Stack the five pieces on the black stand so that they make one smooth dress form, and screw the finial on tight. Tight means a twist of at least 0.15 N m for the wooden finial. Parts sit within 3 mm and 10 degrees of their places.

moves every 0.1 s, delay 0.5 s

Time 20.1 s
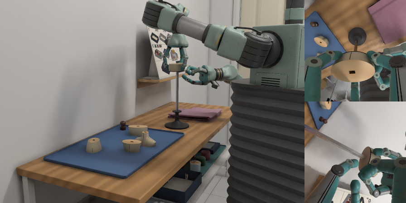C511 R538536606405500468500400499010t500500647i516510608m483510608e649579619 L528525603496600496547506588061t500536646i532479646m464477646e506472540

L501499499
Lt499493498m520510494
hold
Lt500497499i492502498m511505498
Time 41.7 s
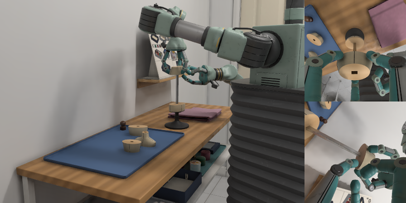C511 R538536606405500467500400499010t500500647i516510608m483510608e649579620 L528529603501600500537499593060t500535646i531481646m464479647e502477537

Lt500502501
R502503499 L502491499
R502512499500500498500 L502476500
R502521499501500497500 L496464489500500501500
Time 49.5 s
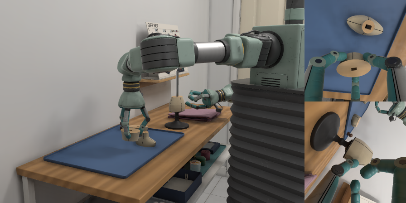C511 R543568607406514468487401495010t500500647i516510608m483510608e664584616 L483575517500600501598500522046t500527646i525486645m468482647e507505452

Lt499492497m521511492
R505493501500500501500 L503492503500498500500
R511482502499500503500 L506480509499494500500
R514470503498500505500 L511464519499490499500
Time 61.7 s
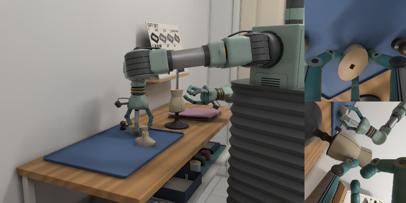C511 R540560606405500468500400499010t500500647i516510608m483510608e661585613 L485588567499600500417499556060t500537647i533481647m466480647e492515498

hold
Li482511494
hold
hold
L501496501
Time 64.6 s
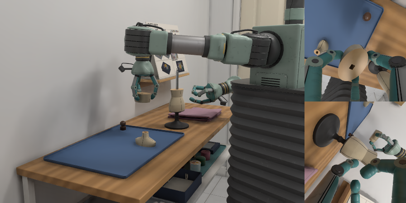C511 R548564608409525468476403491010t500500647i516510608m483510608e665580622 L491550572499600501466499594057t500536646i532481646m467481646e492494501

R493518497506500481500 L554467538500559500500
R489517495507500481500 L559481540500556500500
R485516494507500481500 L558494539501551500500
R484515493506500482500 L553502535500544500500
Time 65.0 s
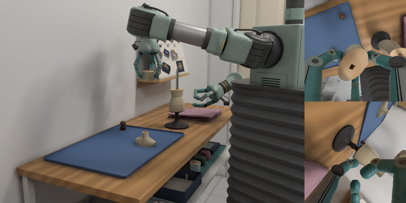C511 R551572608417548472455412484010t500500647i516510608m483510608e663573631 L500525579500600501541499591057t500536646i532481646m467481646e496476510

R488510495504500486500 L542508527500531500500
L531511519500518500500
R498501498 L518509510
R500499499501500499500 L510505504
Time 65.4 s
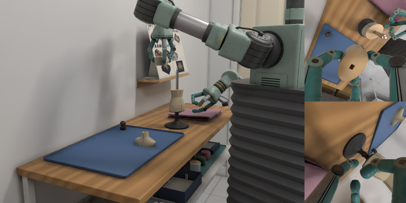C511 R550578608427564475440423479010t500500647i516510608m483510608e656569634 L514515589500600500584500555057t500536646i532481646m467481646e501468520

R501499499
hold
hold
hold
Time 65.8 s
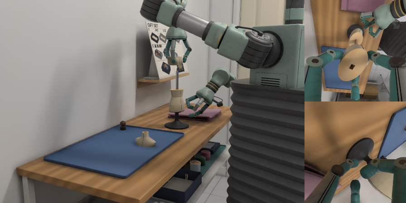C511 R546583606439576478428435475010t500500647i516510608m483510608e645564637 L528517599500600500598500517057t500536646i532481646m467481646e505467533

L500501499501500500500
L499503499
L499507499
L500509499
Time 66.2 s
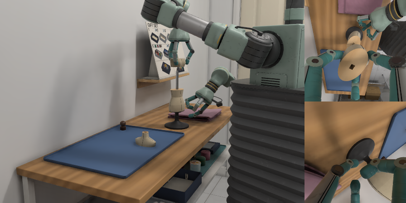C511 R546583606439577479428436475010t500500647i516510608m483510608e644563637 L531519600500600500599500515057t500536646i532481646m467481646e505468534

L501507499
L502504499
hold
hold
hold
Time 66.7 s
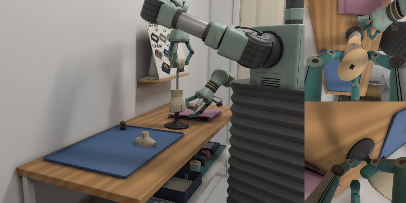C511 R546583606439577479428436474010t500500647i516510608m483510608e644563637 L530520600500600501599500515057t500536646i532481646m467481646e504469534

hold
Li483512494
L501499499
hold
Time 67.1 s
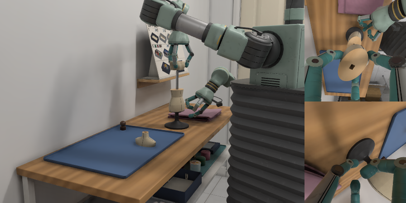C511 R546583606439577479428436474010t500500647i516510608m483510608e644563637 L530522600500600501599500515057t500536646i532481646m467481646e504470534

hold
L501501499
L501503499
L501506499
L501510499
L501517499
L501524499
L501531500
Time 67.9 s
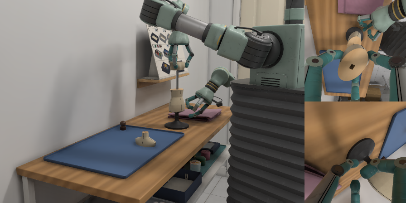C511 R546583606439577479428436474010t500500647i516510608m483510608e644563637 L530522600500600501599500515057t500536646i532482646m468481646e504470534

L501535500
L501536499
L501535498
L501528498
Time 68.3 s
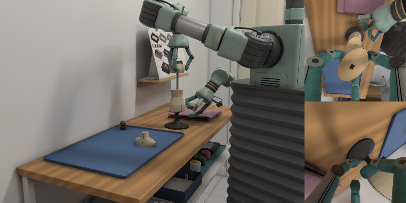C511 R546583606439577479428436474010t500500647i516510608m483510608e644563637 L530526600500600501599500515057t500536646i532482646m468481646e503472534

L501521498
hold
hold
L501500499
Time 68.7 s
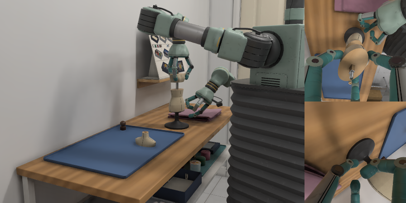C511 R546583606439577479428436474010t500500647i516510608m483510608e644563637 L530539600500600501599500515057t500536646i532482646m468481646e501480535

hold
L501499499
hold
Lt500493499i491505498m508505498
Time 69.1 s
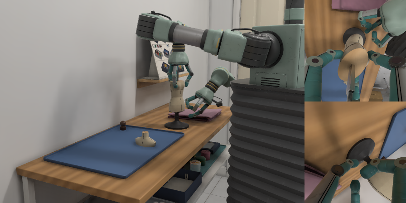C511 R546583606439577479428436475010t500500647i516510608m483510608e644563637 L530545599500600501599500515057t500536646i532482646m468481646e500484535

Lt500499500i499500500m501500500
Lt500501500i501499500m499499500
Lt500502500i502499500m498499500
Lt500504500i503499500m497498500
Lt500508500i506496500m493496500
Lt500511500i508495500m492495500
Lt500508500
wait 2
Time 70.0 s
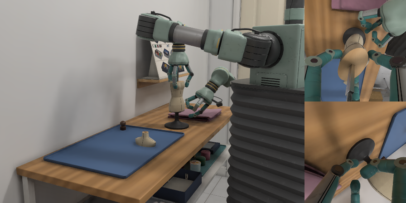C511 R546583606439577479428436474010t500500647i516510608m483510608e644563637 L530545599500600501599500515062t500538647i534481647m466480646e500484535

L502490500m499500500
L502475500
L502453500
L502434499
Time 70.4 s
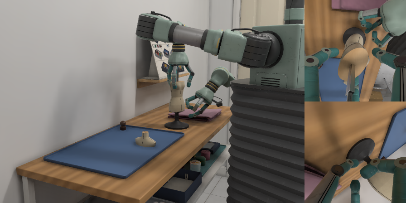C511 R546583606439577479428436474010t500500647i516510608m483510608e644563637 L530545599500600501599500515081t500549647i542476647m458475646e500484535

L497427489
L488434472500498500500
L477452451500497500500
L466473433500494500500
L461495425499493500500
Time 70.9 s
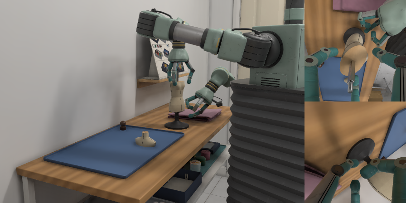C511 R546583606439577479428436475010t500500647i516510608m483510608e644563637 L530539600500600501599500515082t500549647i542476647m458475646e501480535

L459514423499492499500
L462532429499492500500
L467548437499491500500
L472561446499491500500
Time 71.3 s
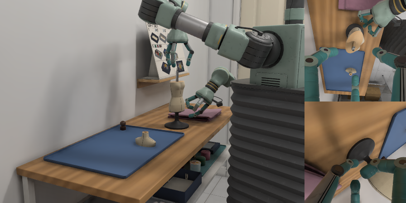C511 R546583606439577479428436475010t500500647i516510608m483510608e644563637 L526517591500600502599500517082t500549647i542476647m457475646e501467521

L476571453499491500500
L478575456499491500500
L479576457500491500500
L479574456500491500500
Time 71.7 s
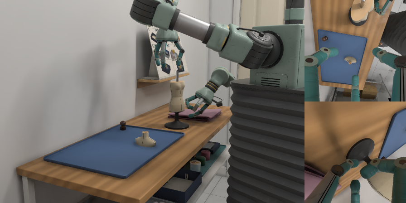C511 R546583606439577479428436474010t500500647i516510608m483510608e644563637 L514520570501600502597499524082t500549647i542476647m457475646e497472501

L478570455500492501500
L480562456500493501500
L482551461500494501500
L487535470
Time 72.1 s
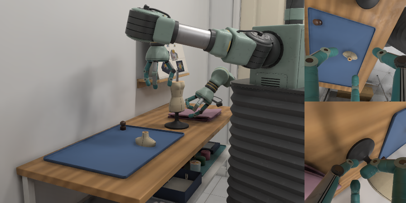C511 R546583606439577479428436474010t500500647i516510608m483510608e644563637 L505541554501600501594499534082t500549647i542476647m457475646e495486484

L493520482
L498507492500499500500
L500501498
hold
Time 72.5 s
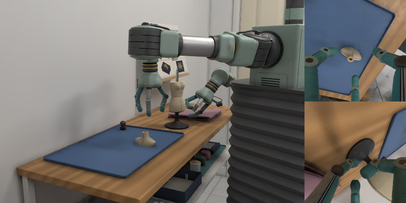C511 R546583606439577479428436474010t500500647i516510608m483510608e644563637 L497566538501600501590499543082t500549647i542476647m457475646e499501466

hold
hold
hold
hold
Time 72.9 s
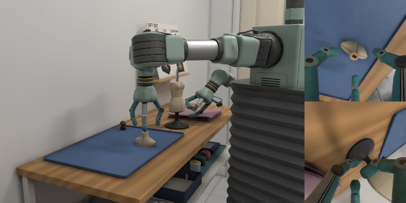C511 R546583606439577479428436474010t500500647i516510608m483510608e644563637 L495574532500600501589499545082t500549647i542476647m457475646e501503463

L502498501
hold
hold
L501498500
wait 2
L501508499t500496500i496502500m504502500
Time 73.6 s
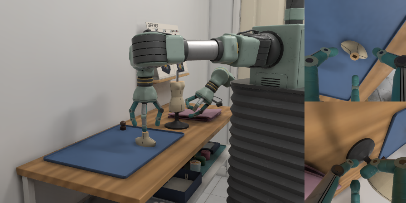C511 R546583606439577479428436474010t500500647i516510608m483510608e644563637 L494574532501600501589499546082t500549647i542476647m457475646e501503463

L501517499t500488500i490506500m510506500
L501523498t500488500i490506500m510506500
L501522498t500488500i489506500m510506500
L501515498t500498500i498501500m501501500
Lt500495499i493504499m506504499
L501501499500500501500t500496500i497502500m503501500
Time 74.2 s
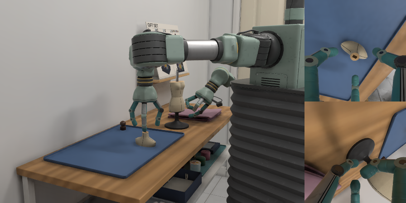C511 R546583606439577479428436474010t500500647i516510608m483510608e644563637 L494574533501600501589499546081t500548647i542476647m458476646e501503463

Lt500495500i496502500m504502500
Lt500499500i498501500
Lt500494498i491505497m508505498
Lt500495500i496502500m504502500
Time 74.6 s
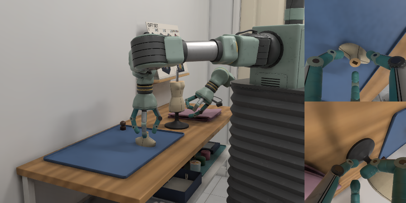C511 R546583606439577479428436474010t500500647i516510608m483510608e644563637 L494581532501600501589499546055t500535647i531482647m468482647e500504464

Li497502501m503502501
Lt500498501i498501501m502501501
Lt500496500i496502500m503502500
Lt500495500i495503500m505503500
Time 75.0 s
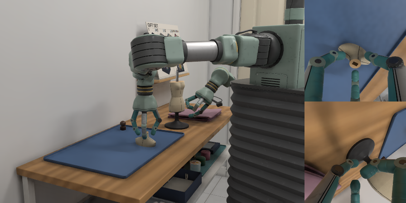C511 R546583606439577479428436474010t500500647i516510608m483510608e644563637 L494582532500600500589500546047t500531646i527485647m472484646e500505464

Lt500495500
Lt500496500i496502500m504502500
Lt500495500i496503500m504503500
Lt500495500i495503500m504503500
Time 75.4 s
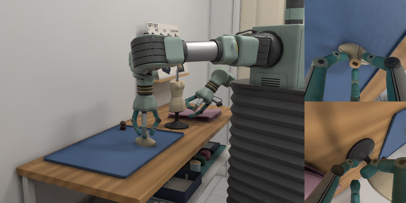C511 R546583606439577479428436474010t500500647i516510608m483510608e644563637 L494582532500600500589500546037t500526646i523487647m476486647e500505464

L502499500t500499500i499501500m501501500
Lt500494496i491505495m509505495
Lt500488493i484509490m516509490
Lt500484492i480512487m520511488
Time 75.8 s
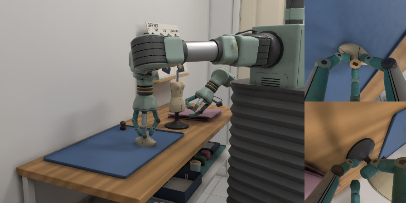C511 R546583606439577479428436474010t500500647i516510608m483510608e644563637 L494582532500600501589500546026t500521647i518490647m481489647e500505464

Li481511488
hold
hold
L501496500
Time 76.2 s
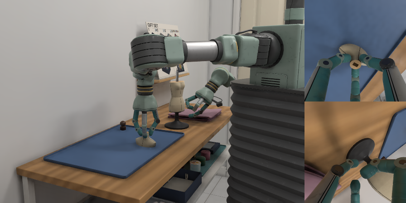C511 R546583606439577479428436474010t500500647i516510608m483510608e644563637 L494582532500600501589500546022t500519646i516491647m483490646e500505464

L501493500
L501486500
L502479500
L502471500
L502466500
L501465500
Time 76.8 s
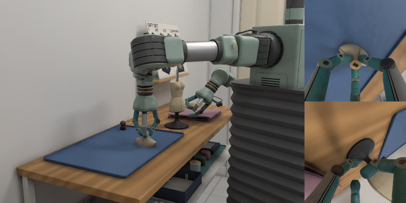C511 R546583606439577479428436474010t500500647i516510608m483510608e644563637 L494582532500600500589500546020t500518646i515491646m484490646e500505464

L501468499
L501478499
L501487499
hold
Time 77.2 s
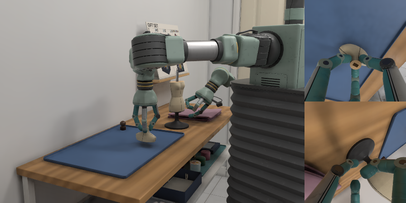C511 R546583606439577479428436474010t500500647i516510608m483510608e644563637 L494576532500600501589500546020t500518646i515491646m484490646e501504463

hold
hold
L503485505500494500500
L506470511500487500500
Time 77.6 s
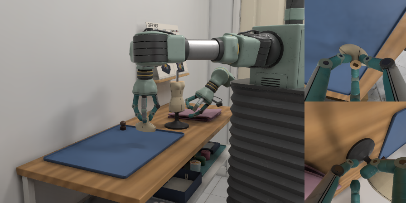C511 R546583606439577479428436474010t500500647i516510608m483510608e644563637 L494567532500600501589500546020t500518646i515491646m484490646e501502461

L511451521500479500500e491482522
L516440529500475500500e489474530
L520432538500471500500m518512489
L523429544500469500500
L526429548499467500500
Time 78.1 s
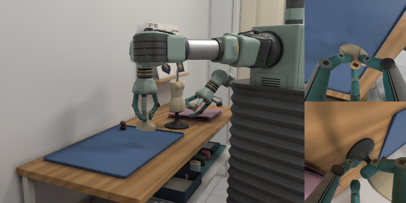C511 R546583606439577479428436474010t500500647i516510608m483510608e644563637 L494566532500600500589500546020t500518646i515491646m484490646e501502462

L528430551500466500500
L529432553500466500500
L529435555500466500500
L531442560500466500500
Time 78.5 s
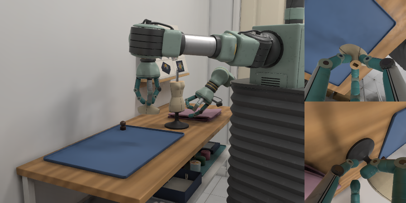C511 R546583606439577479428436474010t500500647i516510608m483510608e644563637 L497550540500600501575499567020t500518646i515491646m484490646e498495469

L534451566500466500500
L538466571500468500500
L540479574500470501500
L538492570500473501500
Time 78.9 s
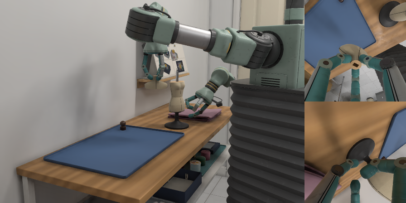C511 R546583606439577479428436474010t500500647i516510608m483510608e644563637 L506525558500600500542500591020t500518646i515491646m483491646e496479492

L534500561501476501500
L526507547501483500500
L518511532501489500500
L510510518i483512489m519511489
